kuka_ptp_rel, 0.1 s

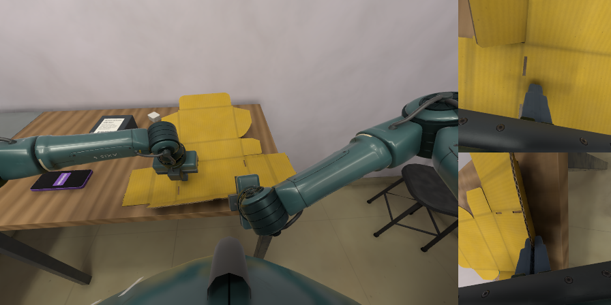R joints 89 21 -116 129 -148 82 22, 394 -34 42, 64 11 -76, -75 -12 -65, 3. L joints 77 40 -93 107 -117 77 -106, 476 142 17, 26 -1 -96, 4 -100 2, 0. Torso joints 345. Base. Head 0 44. Camera 111 0 477, 72 0 -69, 0 -100 0

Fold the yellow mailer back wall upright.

R: PTP_REL {A1 0.21, A2 0.04, A3 0.35, A4 -0.23, A5 1.02, A6 -0.32, A7 -0.47}
R: GRIP(0.3)
L: PTP_REL {A1 0.10, A2 -0.03, A3 0.09, A4 0.00, A5 0.18, A6 0.21, A7 0.22}
